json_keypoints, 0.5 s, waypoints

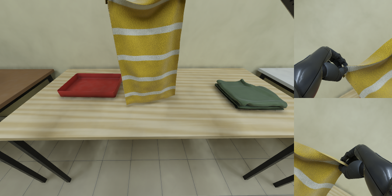R 667 -117 507, 65 14 -75, 75 8 66, 0, tips 18 48 122, 21 59 127, 2 53 124, -13 49 122, -27 51 109. L 669 122 507, 66 -14 -73, -73 8 -68, 0, tips 19 -47 121, 22 -60 126, 4 -53 123, -12 -50 122, -27 -53 110. Base. Head 0 29. Camera 173 0 469, 78 0 -62, 0 -100 0
{"right": {"points": [589.4, -133.8, 597.2, 659.5, -117.8, 500.6, 674.5, -116.2, 513.8], "thumb": [17.6, 47.5, 121.6], "index": [21.5, 59.3, 126.6], "middle": [2.5, 53.0, 124.4], "ring": [-12.6, 48.8, 121.6], "little": [-27.1, 50.8, 109.3]}, "left": {"points": [589.3, 138.5, 595.1, 661.7, 122.3, 500.2, 676.3, 120.7, 513.8], "thumb": [18.9, -47.3, 121.2], "index": [22.4, -59.8, 126.4], "middle": [4.2, -52.7, 123.5], "ring": [-12.5, -49.9, 122.0], "little": [-27.1, -52.5, 109.6]}, "base": [0.0, 0.0, 0.000], "head": [-0.001, 0.500]}

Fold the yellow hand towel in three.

{"right": {"points": [630.2, -135.0, 586.8, 700.6, -119.0, 490.4, 715.6, -117.5, 503.7], "thumb": [21.4, 79.4, 101.2], "index": [19.6, 31.5, 113.2], "middle": [4.4, 43.3, 118.9], "little": [-27.0, 50.8, 109.3]}, "left": {"points": [630.7, 139.8, 584.1, 703.8, 124.4, 489.7, 718.4, 122.9, 503.3], "thumb": [20.7, -79.1, 100.3], "index": [19.7, -32.5, 114.0], "middle": [4.3, -45.2, 119.2], "ring": [-12.5, -49.8, 122.0], "little": [-27.1, -53.4, 109.6]}, "base": [-0.1, 0.0, 0.000], "head": [-0.002, 0.498]}
